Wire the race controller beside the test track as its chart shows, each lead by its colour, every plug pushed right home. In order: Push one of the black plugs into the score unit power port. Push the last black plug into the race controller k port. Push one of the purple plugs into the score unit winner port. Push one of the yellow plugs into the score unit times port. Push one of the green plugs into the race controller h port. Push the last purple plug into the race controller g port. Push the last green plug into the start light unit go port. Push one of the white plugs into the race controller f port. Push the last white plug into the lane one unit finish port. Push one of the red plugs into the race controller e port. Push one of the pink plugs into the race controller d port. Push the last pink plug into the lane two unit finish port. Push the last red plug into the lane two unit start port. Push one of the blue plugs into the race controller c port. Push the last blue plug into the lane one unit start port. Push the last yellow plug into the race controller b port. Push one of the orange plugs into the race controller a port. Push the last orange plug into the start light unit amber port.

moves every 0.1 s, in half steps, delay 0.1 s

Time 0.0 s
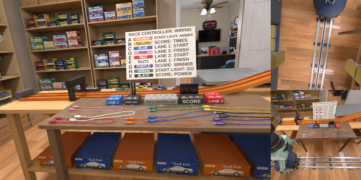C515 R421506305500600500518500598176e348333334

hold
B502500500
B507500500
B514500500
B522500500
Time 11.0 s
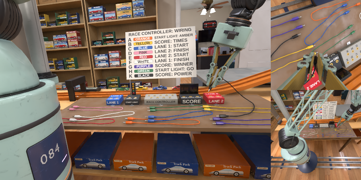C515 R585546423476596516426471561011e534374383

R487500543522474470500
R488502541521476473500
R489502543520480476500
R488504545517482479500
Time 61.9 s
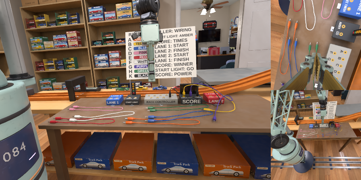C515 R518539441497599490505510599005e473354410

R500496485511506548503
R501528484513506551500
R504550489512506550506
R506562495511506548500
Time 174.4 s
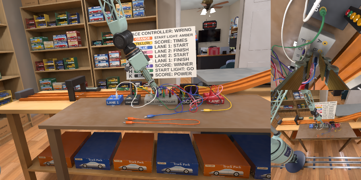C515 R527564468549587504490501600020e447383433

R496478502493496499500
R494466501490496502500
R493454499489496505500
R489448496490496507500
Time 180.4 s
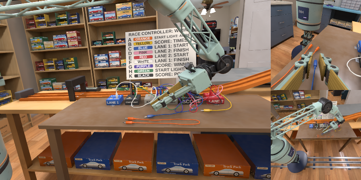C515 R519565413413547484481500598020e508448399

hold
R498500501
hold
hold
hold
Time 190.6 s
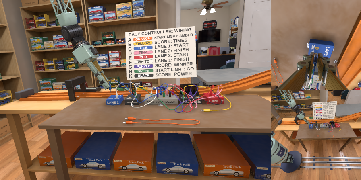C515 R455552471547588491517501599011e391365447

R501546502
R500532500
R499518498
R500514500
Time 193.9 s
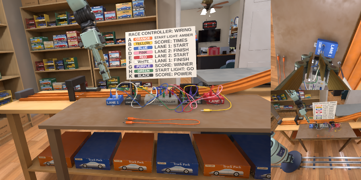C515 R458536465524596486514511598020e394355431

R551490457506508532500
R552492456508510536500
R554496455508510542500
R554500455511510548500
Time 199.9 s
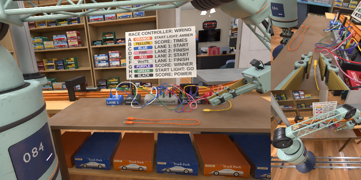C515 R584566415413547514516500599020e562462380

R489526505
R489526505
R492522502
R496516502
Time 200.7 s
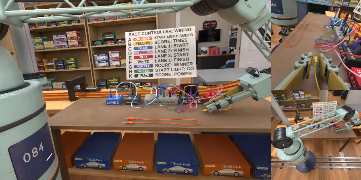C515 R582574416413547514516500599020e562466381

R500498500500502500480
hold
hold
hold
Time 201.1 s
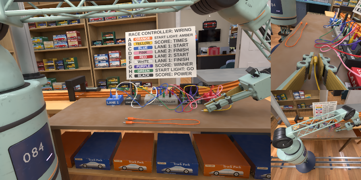C515 R582573416413547515517500599012e562465380

hold
hold
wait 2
R500494500500498496500
R497486499500498491500
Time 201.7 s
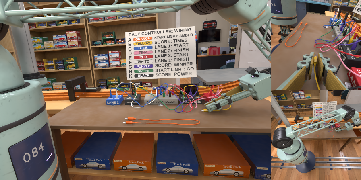C515 R582573416413547514516500599011e562465380

R496472500501498482500
R496460500499496474500
R498450501497496469500
R498446501496496467500
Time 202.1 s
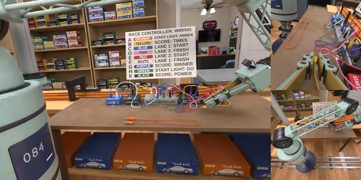C515 R581567416420558514515497599011e560449381

R498444501496494467500
R496442502498494466500
R498440505498494466500
R501438506498494466500
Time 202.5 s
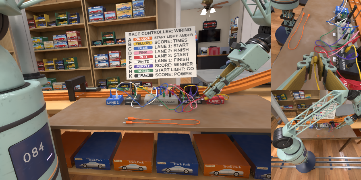C515 R580555417435576511511495599011e550418382

R504436509497496464500
R506434513496496462500
R508430516497494460500
R512430521498494457500
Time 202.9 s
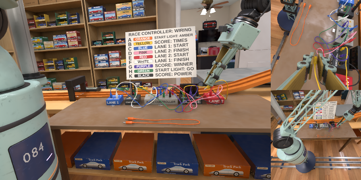C515 R581542419458590508507494600011e535390384

R515428522497494455500
R515424524495494452500
R516422526496494449500
R515418522496494449500
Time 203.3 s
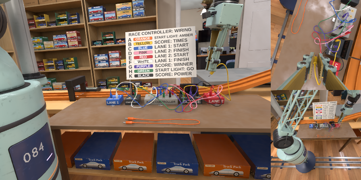C515 R584526424491599506500494600011e514366385

R514418520496494449500
R511420519496494453500
R509428516497494460500
R510436513497496464500
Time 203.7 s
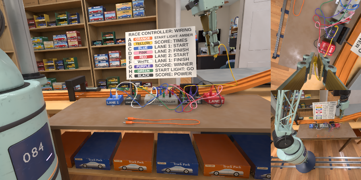C515 R586508428526596505493497600011e491347385

R508444512497498470500
R507450510498498477500
R508466507500498485500
R504482505500498491500
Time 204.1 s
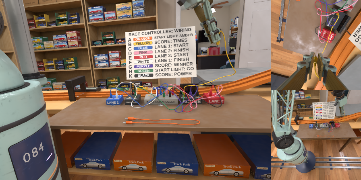C515 R588497431545589505491499600011e478339384

R503492503
hold
hold
hold
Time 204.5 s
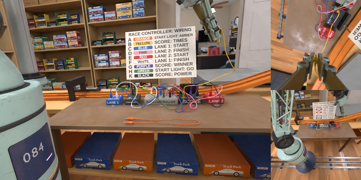C515 R588495431547588506490499599011e476338383

hold
hold
hold
B495500500
B485500500
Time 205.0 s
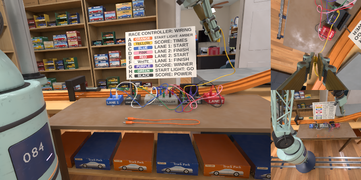C515 R588495431547588506490499599011e476338383

B473500500
B463500500
B454500500
B447500500
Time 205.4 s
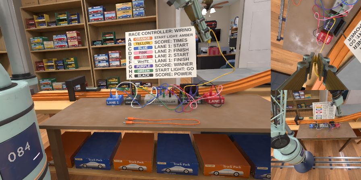C515 R576495433547588506490499600011e466338385

B442500500
B439501500
B437501500
B438500500
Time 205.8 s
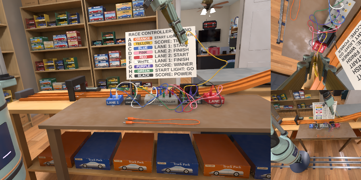C515 R551495438547588506490499599011e442338389

B441500500
B446500500
B452500500
B460501500
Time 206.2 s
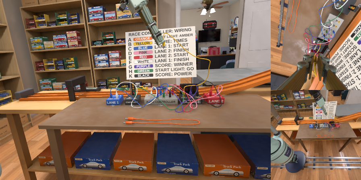C515 R526495442547588505490499600011e416338393

B470501500
B480500500
B491499500
hold
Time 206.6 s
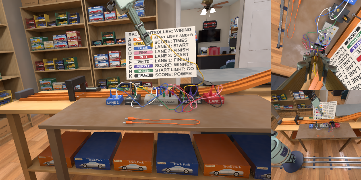C515 R514495444548588505490499600011e402338396

hold
hold
hold
R500500500
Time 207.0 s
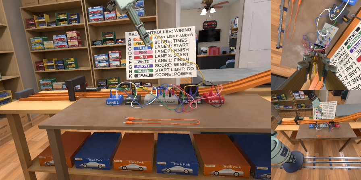C515 R514495444547588505490499599011e402338396

hold
hold
R500510504
R502522510
R506548523
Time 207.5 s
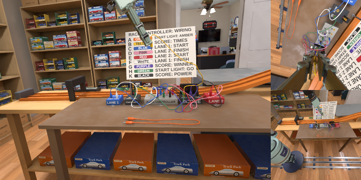C515 R514496444547588506490499599011e402339396

R507572534
R510596546
R509608553
R510610559
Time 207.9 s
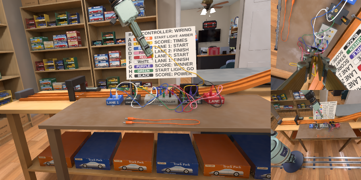C515 R515511451546588505490500600011e411347405

R511606563
R511594563
R512586560502500499500
R508572541
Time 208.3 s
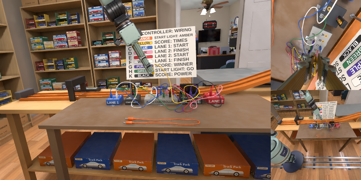C515 R518534463547588504491500600011e423362420

R505556520
R501532506
R502516504
R500506500
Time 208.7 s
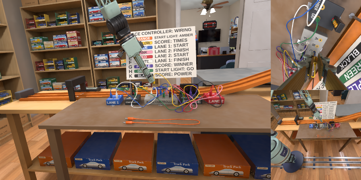C515 R519547469547588505491499600011e429372427

hold
hold
hold
R500514500
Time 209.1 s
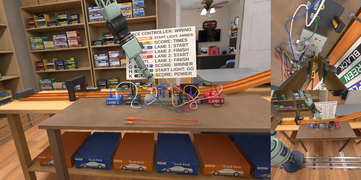C515 R519548469547588505491499600011e429373428

R500530500
R502546499501500497500
R500550500
R501542502
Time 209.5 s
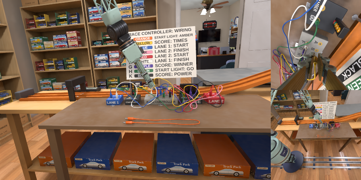C515 R519555469547588505491499600011e432377429

R500530500501500497500
R499518498
R498514501
R498516501
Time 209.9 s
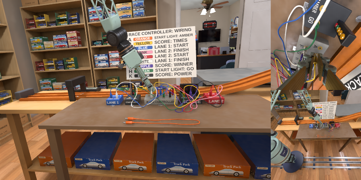C515 R519561469549587506491498600011e435382432

R500518500
R499518498
R499520498
R499524498
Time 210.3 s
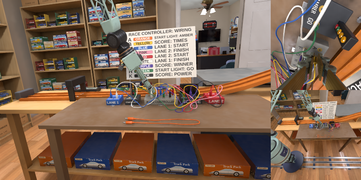C515 R519563469550587506491498600011e436383433

R499522498
R499518498
hold
hold
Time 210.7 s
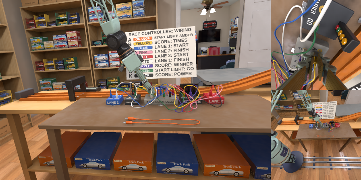C515 R519564469550586506491499600011e436385434

R499510498
R499502498500500504510
R499500498500500504509
hold
hold
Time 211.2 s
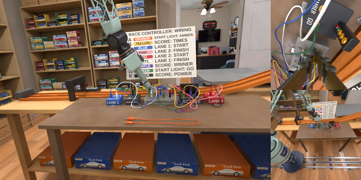C515 R519564469549587506491499600012e436384433

hold
R497494499497498499500
R496486500495498498500
R494470501492500497500
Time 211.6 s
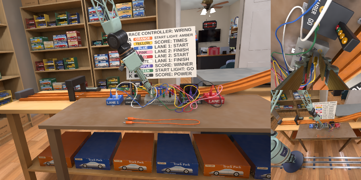C515 R519564469548587505490499600020e436384433

R492456502490500498500
R488440497490502502500
R485430491494502505500
R485428483497502508500
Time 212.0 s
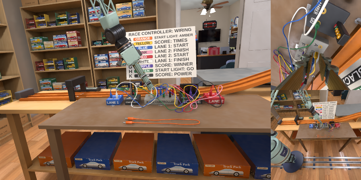C515 R517555469549587500490505599020e430378433

R485432472499502512500
R486444456500504513500
R487454438500506515500
R484468428502508519500
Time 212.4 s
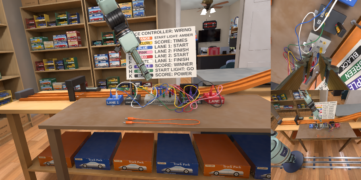C515 R513540463543590499491506599020e424366424

R484480422503508521500
R479492421502508523500
R478498424501508526500
R476500429500508529500
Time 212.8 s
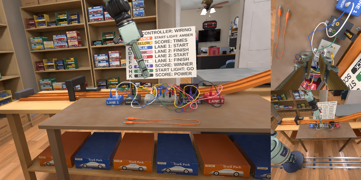C515 R510534447531595499496503600020e425359411

R475504428501508535500
R475506428501510541500
R475510426502512547500
R472516425502512552500
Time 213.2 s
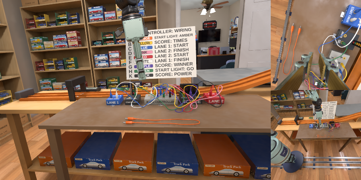C515 R505534432508600499501501600020e431359401

R474522424504510556500
R476530425504510556500
R477538427504510556500
R479546430505510555500
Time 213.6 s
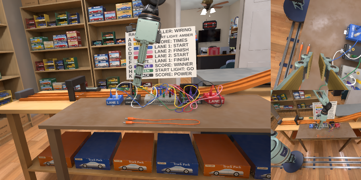C515 R499538416471596502509501600020e447371390

R485552439506508550500
R487554444504506547500
R489556457505504544500
R493560466506504541500
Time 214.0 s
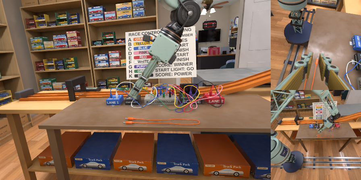C515 R496548404439579508514501599020e468395381

R496560473505502540500
R498556481506500537500
R500554487507498534500
R500542491505498524500
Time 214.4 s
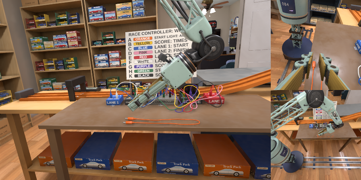C515 R496559399420558512515500599020e482424376

R500526496501498517500
R497510497
hold
hold
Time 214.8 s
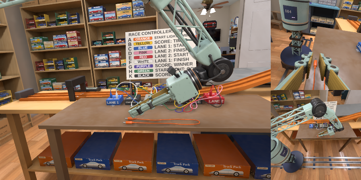C515 R496565398413547512514500599020e487441375

R502502499
hold
R496506502
R493512503
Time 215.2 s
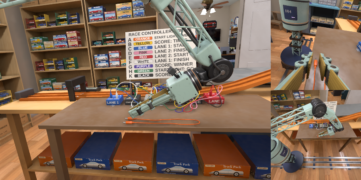C515 R496565397413547512514500599020e488442375

R488520503
R486526504
R488528503
R493524503
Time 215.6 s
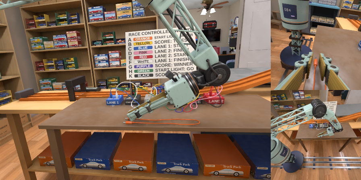C515 R493569398412547512514500599020e488443376

R496516502
R498510501
hold
R500502500500500500480
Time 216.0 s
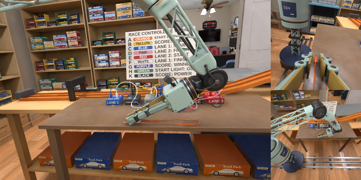C515 R492573399412547512514500599020e488446377

hold
hold
hold
hold
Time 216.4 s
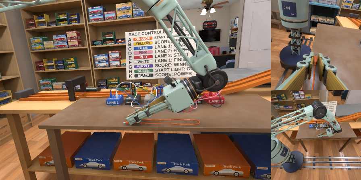C515 R492574399412547512514500599012e488446377

hold
hold
R500494500503498497500
R497488499503496492500
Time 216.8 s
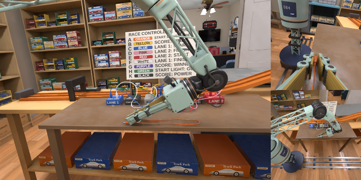C515 R492574399413547512514500599011e488446377

R496472500505490482500
R497456503510486473500
R500444509511482466500
R501440511510482465500
